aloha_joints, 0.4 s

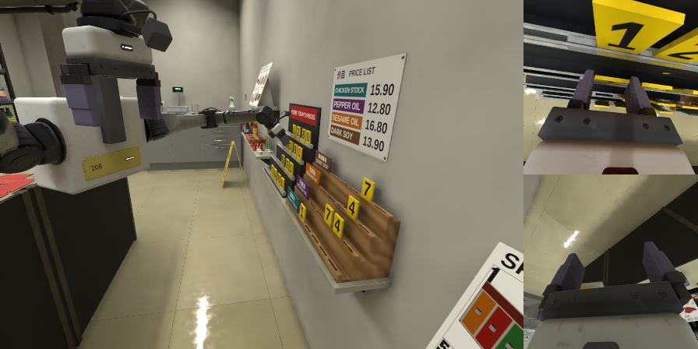R joints 141 41 -123 85 -54 97 -144, 519 -294 421, 0 0 -100, 0 -100 0, 94. L joints 113 92 -107 95 64 -63 40, 483 683 218, 56 35 -75, 53 -85 -1, 50. Torso joints 254. Base. Camera 849 -563 454, -35 88 -31, 93 38 2
[1.973, 1.601, -1.859, 1.659, 1.122, -1.103, 0.696, 0.53, 2.456, 0.714, -2.147, 1.486, -0.950, 1.700, -2.521, 1.00, 0.254, 0.000, 0.000, 0.000]

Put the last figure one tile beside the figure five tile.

[1.971, 1.602, -1.802, 1.828, 1.077, -1.228, 0.832, 0.53, 2.456, 0.713, -2.147, 1.484, -0.951, 1.700, -2.523, 1.00, 0.254, 0.000, 0.000, 0.000]
